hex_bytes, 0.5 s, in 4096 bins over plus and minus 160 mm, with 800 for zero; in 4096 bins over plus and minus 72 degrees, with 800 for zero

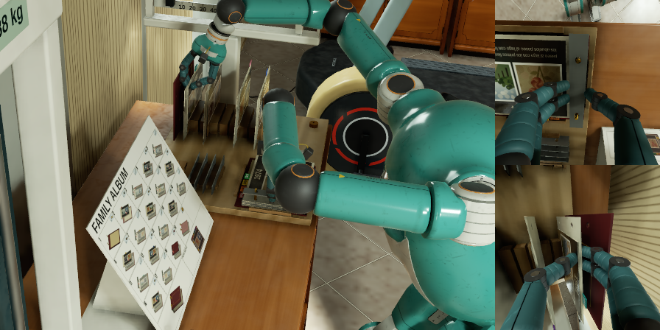R -100 940 1903, -41 91 6, -90 -41 15, 0, tips 0 -8 145, 12 8 146, -12 8 146. L 114 1040 1555, 2 100 3, -19 4 -98, 20, tips 0 19 145, 12 -19 146, -12 -18 147. Base. Camera 1104, 3 53 85, 100 -5 0

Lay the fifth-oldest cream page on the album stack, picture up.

7FB8896F685F8027F2FFF8008008008008008008008008008007FD86B800800800F51800800800800800800800800800800800800
